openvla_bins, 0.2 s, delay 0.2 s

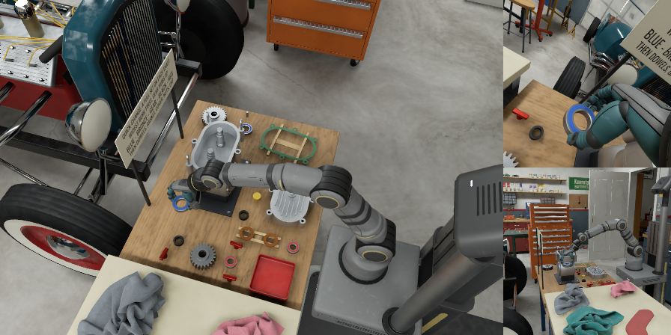R -214 107 1262, -10 68 73, -86 -43 28, 47, tips 13 9 105, 18 69 105, 3 69 105. Base. Camera 2028, 1 -56 -83

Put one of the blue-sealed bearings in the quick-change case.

143 96 125 128 131 130 101 128 128 128 128 128 128 128 128 128 128 128 128
